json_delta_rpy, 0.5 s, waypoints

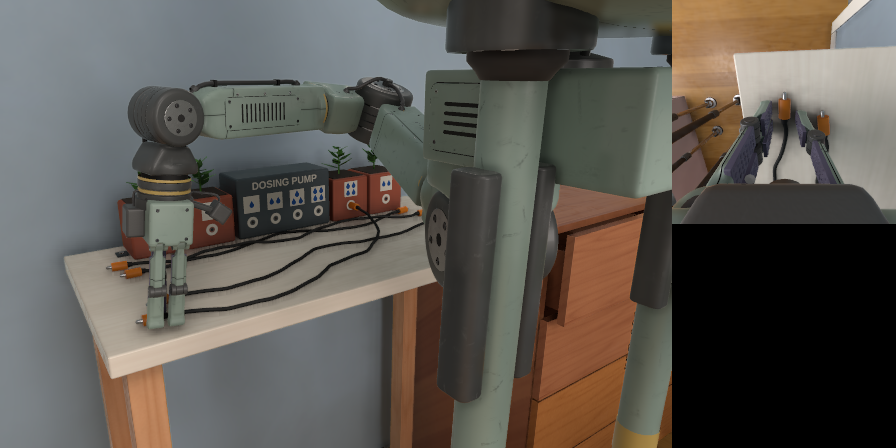R 509 284 21, 1 12 -99, 100 -5 0, 29. Base. Camera -136 432 315, 80 -52 -28, -55 -84 -1

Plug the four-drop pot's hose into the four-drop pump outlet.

{"arm": {"position": {"x": 0.2, "y": -0.1, "z": -0.2}, "rotation": {"roll": 0.0, "pitch": 0.1, "yaw": -0.1}, "grip": 0.00}, "base": {"forward": 0.1, "left": 0.0, "turn_left": 0.0}}
